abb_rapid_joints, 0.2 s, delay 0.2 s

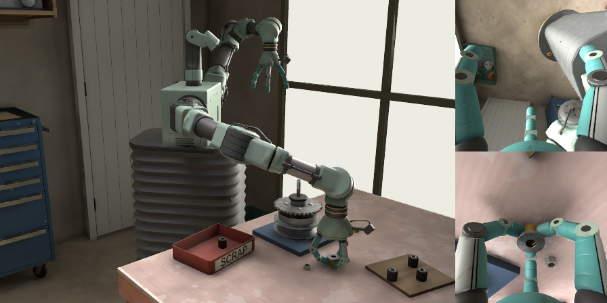R joints 88 55 -112 59 -103 83 -78, 538 -521 3, 0 0 -100, -55 -84 0, 20, tips 0 -18 131, 16 9 131, -15 8 132. L joints -8 136 45 120 -71 107 -72, 290 248 398, 0 0 -100, 0 -100 0, 142, tips 0 82 147, 71 -41 147, -71 -41 147. Torso joints 314. Base. Camera 442 -1701 636, -16 95 -26, 99 17 0
T_ROB_R: MoveAbsJ [88.4,55.3,-111.6,59.4,-102.5,82.7,-78.3], vmax, fine, tool0;
T_ROB_R: g_MoveTo 19.6;
T_ROB_R: Set_thumb [0.0,-18.4,131.4];
T_ROB_R: Set_index [15.6,8.8,131.4];
T_ROB_R: Set_middle [-14.9,8.4,131.6];
T_ROB_L: MoveAbsJ [-8.1,135.6,44.5,120.5,-70.5,107.2,-72.2], vmax, fine, tool0;
T_ROB_L: g_MoveTo 142.1;
T_ROB_L: Set_thumb [0.0,82.0,146.6];
T_ROB_L: Set_index [71.1,-41.0,146.5];
T_ROB_L: Set_middle [-71.1,-41.0,146.5];
Set_torso [314.5];
Set_base [0.0,0.0,0.0];

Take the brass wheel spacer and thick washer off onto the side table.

T_ROB_R: MoveAbsJ [88.4,55.3,-111.6,59.5,-102.5,82.6,-78.2], vmax, fine, tool0;
T_ROB_R: g_MoveTo 32.3;
T_ROB_R: Set_thumb [0.0,-26.6,131.6];
T_ROB_R: Set_index [22.7,13.2,131.7];
T_ROB_R: Set_middle [-23.0,12.6,131.9];
Set_base [-0.1,-0.1,0.0];
